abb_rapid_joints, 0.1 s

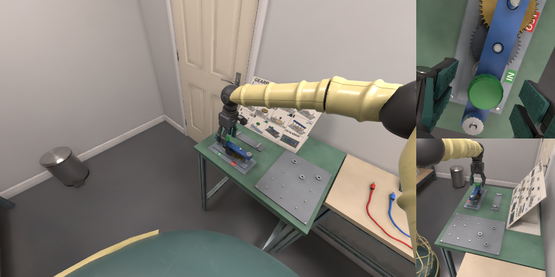R joints 108 -9 69 83 -68 -70 1, 629 345 98, 0 1 -100, -99 10 0, 70. Torso joints 656. Camera 115 52 641, 57 45 -69, 63 -78 0
MoveAbsJ [108.1,-8.9,69.3,83.5,-68.0,-69.5,1.0], vmax, fine, tool0;
g_MoveTo 69.5;
Set_torso [655.7];

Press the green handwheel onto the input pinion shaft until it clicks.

MoveAbsJ [109.3,-8.8,69.7,83.7,-67.3,-70.2,1.0], vmax, fine, tool0;
